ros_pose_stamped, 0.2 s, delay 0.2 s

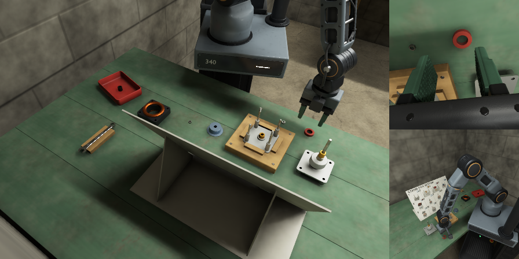R 324 279 871, 1 -1 -100, 41 91 0, 50. Base. Camera 967 16 1465, -66 -10 -74, -16 99 1
pose: {position: {x: 0.3237, y: 0.2790, z: 0.8710}, orientation: {x: 0.208, y: 0.978, z: -0.002, w: 0.004}}
gripper: {position: 0.0503}
base: {forward: 0.0000, left: 0.0000, turn_left: 0.000}

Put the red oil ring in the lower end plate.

pose: {position: {x: 0.3162, y: 0.2953, z: 0.8579}, orientation: {x: 0.208, y: 0.978, z: 0.002, w: 0.004}}
